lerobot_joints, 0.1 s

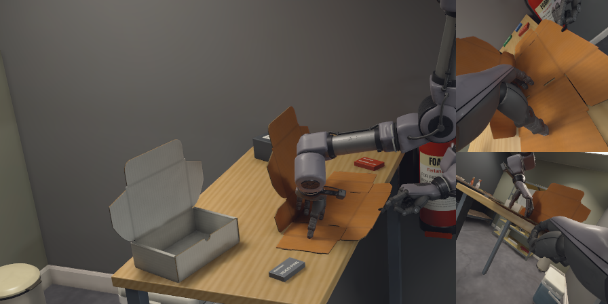R joints -24 -2 50 151 -52 -160, 189 -47 798, 54 33 -77, 77 17 61, 0, tips 33 78 94, 26 109 122, 5 40 64, -11 37 59, -27 36 55. L joints 3 -6 78 34 -76 -104, 403 118 867, 19 -3 -98, 6 100 -2, 90, tips 15 6 125, 25 -99 126, 5 -99 125, -16 -100 122, -38 -94 107. Torso joints 690. Base. Camera 166 1709 1665, 26 -91 -34, -97 -23 -11
{"right_j1.pos": -24.1, "right_j2.pos": -2.2, "right_j3.pos": 49.6, "right_j4.pos": 151.4, "right_j5.pos": -51.6, "right_j6.pos": -159.7, "right_grip.pos": 0, "right_thumb_x.pos": 32.6, "right_thumb_y.pos": 78.2, "right_thumb_z.pos": 94.5, "right_index_x.pos": 26.3, "right_index_y.pos": 109.1, "right_index_z.pos": 122.0, "right_middle_x.pos": 5.0, "right_middle_y.pos": 40.2, "right_middle_z.pos": 63.7, "right_ring_x.pos": -11.2, "right_ring_y.pos": 37.5, "right_ring_z.pos": 58.7, "right_little_x.pos": -26.9, "right_little_y.pos": 36.3, "right_little_z.pos": 54.7, "left_j1.pos": 3.3, "left_j2.pos": -5.7, "left_j3.pos": 78.4, "left_j4.pos": 34.3, "left_j5.pos": -76.4, "left_j6.pos": -103.6, "left_grip.pos": 94, "left_thumb_x.pos": 14.7, "left_thumb_y.pos": 5.9, "left_thumb_z.pos": 124.6, "left_index_x.pos": 25.3, "left_index_y.pos": -99.3, "left_index_z.pos": 125.6, "left_middle_x.pos": 5.0, "left_middle_y.pos": -99.1, "left_middle_z.pos": 125.3, "left_ring_x.pos": -15.5, "left_ring_y.pos": -99.7, "left_ring_z.pos": 121.7, "left_little_x.pos": -37.9, "left_little_y.pos": -93.5, "left_little_z.pos": 107.3, "t1.pos": 689.5, "forward.pos": 0.0, "left.pos": 0.0, "turn_left.pos": 0.0}

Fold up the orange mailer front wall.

{"right_j1.pos": -32.2, "right_j2.pos": -1.9, "right_j3.pos": 70.8, "right_j4.pos": 139.5, "right_j5.pos": -39.9, "right_j6.pos": -147.4, "right_grip.pos": 0, "right_thumb_x.pos": 32.5, "right_thumb_y.pos": 78.1, "right_thumb_z.pos": 94.4, "right_index_x.pos": 26.5, "right_index_y.pos": 109.8, "right_index_z.pos": 121.3, "right_middle_x.pos": 5.0, "right_middle_y.pos": 40.2, "right_middle_z.pos": 63.6, "right_ring_x.pos": -11.7, "right_ring_y.pos": 37.4, "right_ring_z.pos": 58.6, "right_little_x.pos": -26.6, "right_little_y.pos": 36.0, "right_little_z.pos": 54.8, "left_j1.pos": 3.4, "left_j2.pos": -5.9, "left_j3.pos": 75.9, "left_j4.pos": 33.9, "left_j5.pos": -74.2, "left_j6.pos": -104.7, "left_grip.pos": 92, "left_thumb_x.pos": 17.1, "left_thumb_y.pos": 5.1, "left_thumb_z.pos": 125.1, "left_index_x.pos": 25.4, "left_index_y.pos": -96.7, "left_index_z.pos": 126.2, "left_middle_x.pos": 5.0, "left_middle_y.pos": -99.2, "left_middle_z.pos": 125.3, "left_ring_x.pos": -15.8, "left_ring_y.pos": -99.8, "left_ring_z.pos": 121.7, "left_little_x.pos": -38.3, "left_little_y.pos": -96.9, "left_little_z.pos": 105.4, "t1.pos": 688.4, "forward.pos": 0.1, "left.pos": -0.1, "turn_left.pos": 0.0}
